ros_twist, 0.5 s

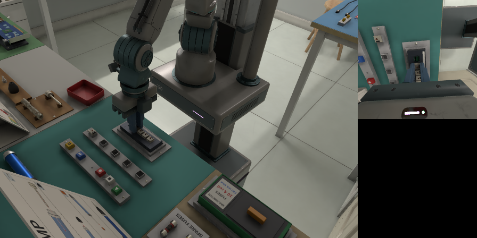R 428 123 40, 0 0 -100, -100 -6 0, 13. Camera 783 598 610, -55 -49 -67, -71 70 7

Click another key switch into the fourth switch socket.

twist: {linear: {x: 0.000, y: 0.001, z: 0.000}, angular: {x: 0.00, y: 0.00, z: 0.00}}
gripper: {position: 0.007}
